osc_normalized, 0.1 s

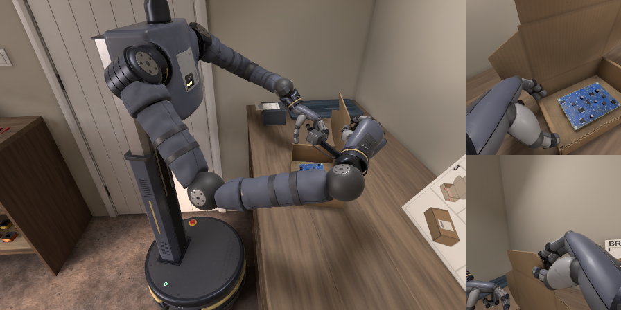R 600 -143 1119, -9 94 -34, 69 30 65, 0, tips 21 39 124, 25 58 127, 6 47 124, -10 42 56, -22 41 51. L 519 63 952, 2 -47 -88, -99 9 -7, 72, tips 15 -4 124, 24 -90 125, 6 -91 125, -10 -40 66, -21 -39 60. Base. Camera 442 -782 1439, -20 81 -55, 98 21 -5

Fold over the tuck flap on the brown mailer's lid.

[-0.012, -0.001, -0.026, 0.026, -0.169, 0.006, 1.00, -0.001, -0.008, 0.005, 0.000, 0.000, 0.000, 0.000, -0.013, -0.006, 0.000, 0.000, 0.000, 0.000, 0.000, 0.000, 0.000, 0.000, 0.000, 0.000, 0.000, 0.000, -0.51, 0.005, 0.000, -0.009, 0.000, 0.000, 0.000, 0.000, 0.000, 0.000, 0.000, 0.000, 0.000, 0.000, 0.000, 0.000, 0.000, 0.000, 0.000]
